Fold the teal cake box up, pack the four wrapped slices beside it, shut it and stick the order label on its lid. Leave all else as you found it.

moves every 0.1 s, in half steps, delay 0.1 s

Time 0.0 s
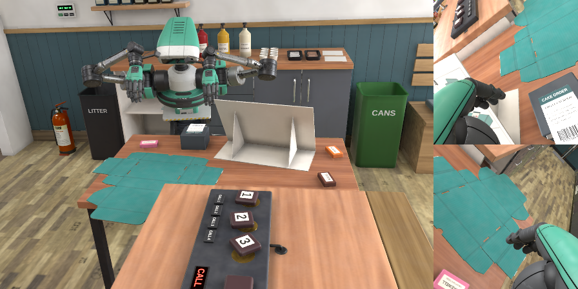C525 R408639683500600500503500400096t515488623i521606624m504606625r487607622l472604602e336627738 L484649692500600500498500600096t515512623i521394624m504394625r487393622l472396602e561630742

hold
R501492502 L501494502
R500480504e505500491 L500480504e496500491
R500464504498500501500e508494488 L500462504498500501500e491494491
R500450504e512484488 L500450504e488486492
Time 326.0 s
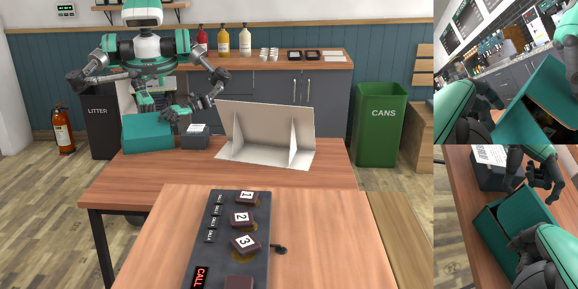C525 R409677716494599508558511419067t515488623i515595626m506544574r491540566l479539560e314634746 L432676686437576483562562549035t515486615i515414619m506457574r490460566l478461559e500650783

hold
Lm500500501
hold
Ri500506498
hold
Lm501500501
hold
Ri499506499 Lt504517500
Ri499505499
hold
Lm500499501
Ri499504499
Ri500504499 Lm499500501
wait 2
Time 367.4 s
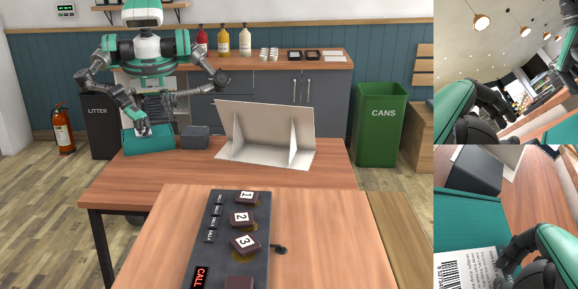C525 R407679672501600499590498457010t515536623i523561625m506561625r491541565l478540559e326632741 L432667709521550416488586549016t515469624i524438625m506438625r490460566l479461560e499658791

R491512528
Rt501496501
R496512506
hold
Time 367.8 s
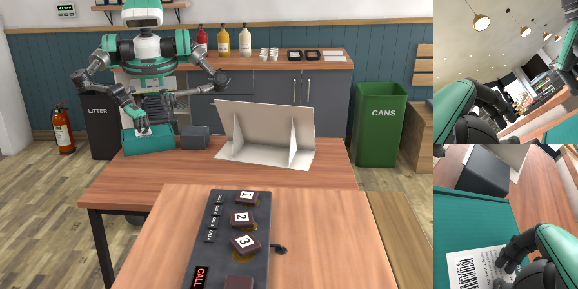C525 R406679676501600499590498457012t515534624i523562625m506562625r491541564l478540558e321633742 L432667709521550416488586549016t515469624i524438625m506438625r490460566l479461560e499658791

hold
R497512508
R494512520l501500501
R491514528r499500501
R490512531
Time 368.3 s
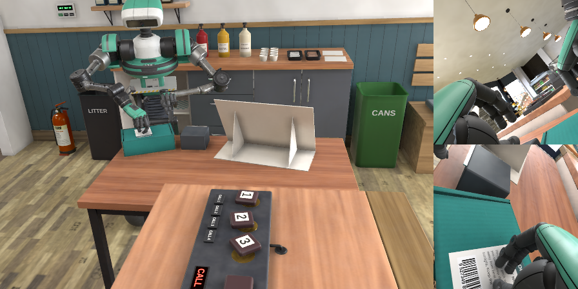C525 R406679678501600499590498457013t515533624i523561625m506562625r491541564l478540558e320633743 L432667709521550416488586549016t515469624i524438625m506438625r490460566l479461560e499658791

R491514533
R491514533
R491514533r500500499l500500499
R489512534t501500500
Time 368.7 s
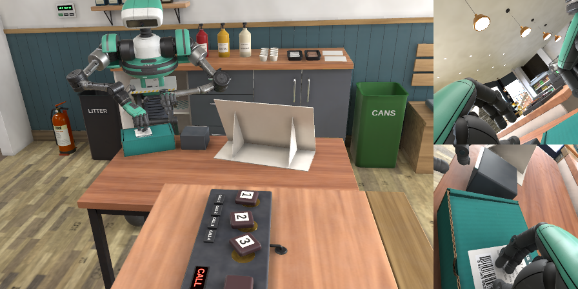C525 R404680684501600499590498457013t515534624i523561625m506562625r490540565l479540559e315634745 L432667709521550416488586549016t515469624i524438625m506438625r490460566l479461560e499658791

R489512534
R491512533
R491512528
R495512518t500498501i500501501r500500502l500500501
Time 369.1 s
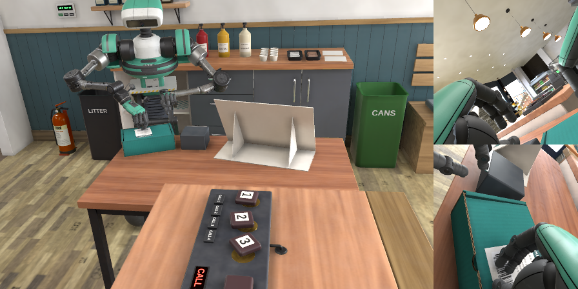C525 R402680690501600499590498457013t515534624i523561625m506562625r490540564l479540558e310634747 L432667709521550416488586549016t515469624i524438625m506438625r490460566l479461560e499658791

R497512508m501501501
R500500496500500500500
R500500496i501502500
hold
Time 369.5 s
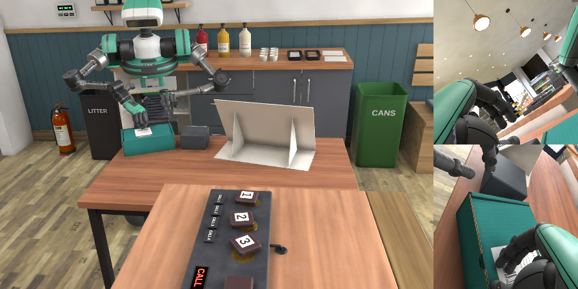C525 R402680692502600499590498457015t515532625i523561626m506562625r490540566l478540559e309635748 L432667709521550416488586549016t515469624i524438625m506438625r490460566l479461560e499658791

hold
hold
R501504502i500499500
R500510504501500502500
R500512504m499502500
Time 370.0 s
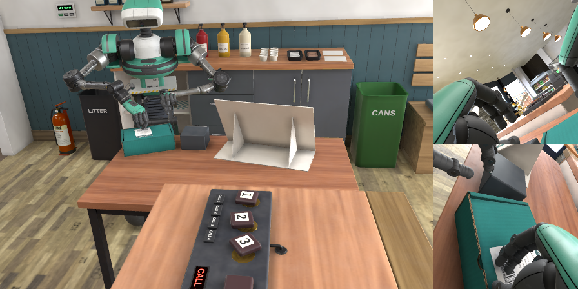C525 R402680691502600498590498457016t515531625i524563625m507562625r490540566l478540559e309635748 L432667709521550416488586549016t515469624i524438625m506438625r490460566l479461560e499658791

hold
hold
R497492503t501494500i500505500m500507501 Lt500506500i500494500m500494500
R494470507t501487499i500513500m500513500 Lt500511500i500489500m500489500
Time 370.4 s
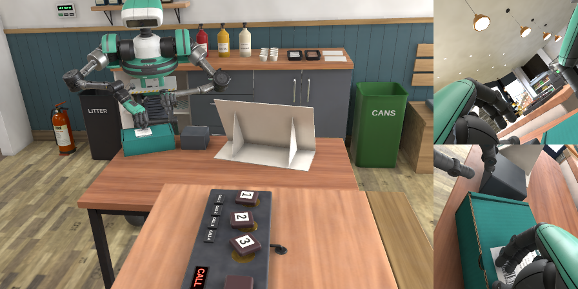C525 R402680692501600498590498457016t514532624i524562625m506563625r490540566l478540559e309635748 L432667709521550416488586549016t515469624i524438625m506438625r490460566l479461560e499658791

R482450508501504502500t500483500i500518500m500517500 Lt500516500i500484500m500484500
R466444513501506502500t500482500i500518500m500516500 Lt500518500i500483500m500483500
R444448517502510499500t500483500i500516500m500515500
R428454520502514499500
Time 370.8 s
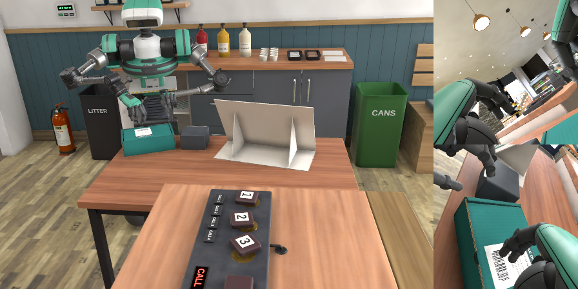C525 R397670694500600499589499454054t515513625i524582626m506582626r490540566l478540559e305631749 L432667709521550416488586549051t515486625i524420625m506420625r490460566l479461560e499658791

R422460522503514501500
R425462523503514501500
R436466518503512501500
R451474514503508501500e467476528
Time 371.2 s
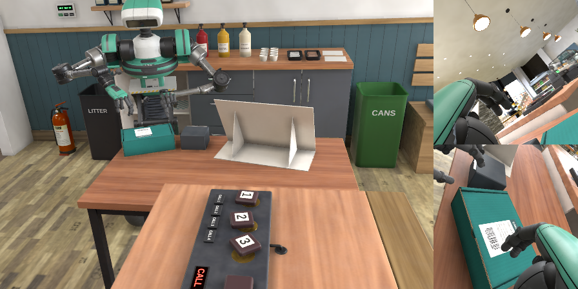C525 R380661698500600500584500445070t515504624i524589625m506589625r490540566l478540559e293627757 L432667709521550416488586549060t515491624i524416625m506416625r490460566l479461560e499658791

R475486507501504502500
R493496503501502502500
hold
hold
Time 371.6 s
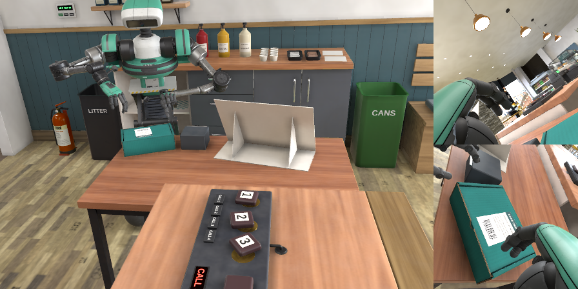C525 R375659699500600501582501442070t515504624i524589625m506589625r490540566l478540559e288624761 L432667709521550416488586549060t515491624i524416625m506416625r490460566l479461560e499658791

hold
hold
L499498503
L500496504
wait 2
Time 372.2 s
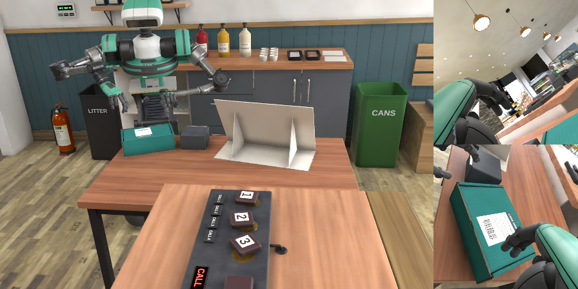C525 R376659699499600501582501443070t515504624i524589625m506589625r490540566l478540559e288624761 L432667709521550416488586549060t515491624i524416625m506416625r490460566l479461560e499658791

L500500500
hold
hold
hold
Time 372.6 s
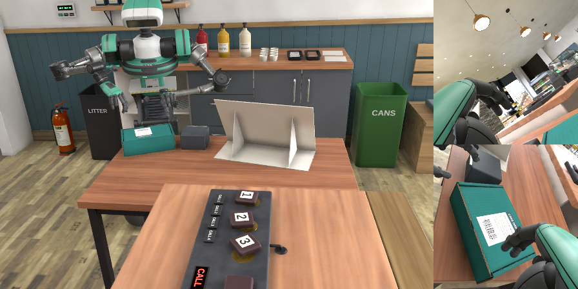C525 R376659699499600501582501443070t515504624i524589625m506589625r490540566l478540559e288624761 L432667709521550416488586549060t515491624i524416625m506416625r490460566l479461560e500658791

hold
hold
hold
hold
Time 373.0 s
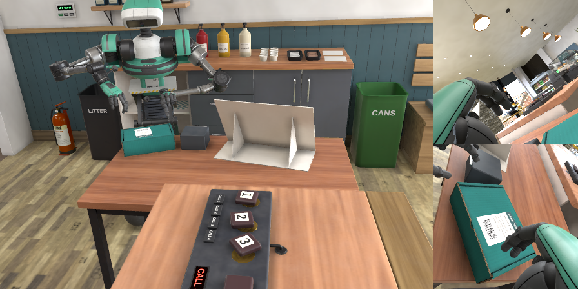C525 R376659699499600501582501443070t515504624i524589625m506589625r490540566l478540559e288624761 L432667709521550416488586549060t515491624i524416625m506416625r490460566l479461560e500658791

done
